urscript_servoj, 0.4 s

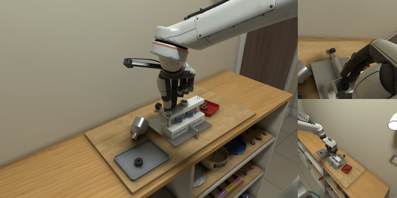R joints -22 1 117 -60 67 73, 556 79 149, -1 0 -100, 68 -73 -1, 34, tips 21 39 176, 34 94 178, 9 94 178, -14 57 94, -30 56 84. Torso joints 504. Base. Camera 63 507 577, 70 -49 -52, -59 -81 -4
servoj([-0.3923, 0.0121, 2.0408, -1.0557, 1.1633, 1.2805])
rq_move(192)
set_thumb([0.021, 0.039, 0.176])
set_index([0.034, 0.094, 0.178])
set_middle([0.009, 0.094, 0.178])
set_ring([-0.014, 0.057, 0.094])
set_little([-0.030, 0.056, 0.084])
set_torso([0.504])
set_base([0.000, 0.000, 0.0000])

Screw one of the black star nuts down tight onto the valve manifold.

servoj([-0.2478, -0.1353, 2.1958, -0.7306, 0.6588, 0.7343])
set_thumb([0.021, 0.038, 0.177])
set_index([0.033, 0.094, 0.178])
set_ring([-0.014, 0.057, 0.093])
set_base([0.000, 0.000, 0.0001])
